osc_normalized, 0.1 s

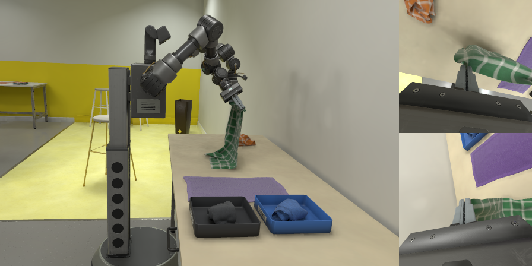R 518 -223 1161, 48 -53 -69, -82 0 -57, 2. L 525 47 1163, 0 0 -100, 0 -100 0, 2. Base. Camera 56 -1819 1385, 15 96 -22, 99 -14 5

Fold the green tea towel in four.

[0.082, 0.001, -0.075, 0.000, 0.000, 0.000, 1.00, 0.081, 0.004, -0.072, 0.000, 0.000, 0.000, 1.00, 0.000, 0.000, 0.000]
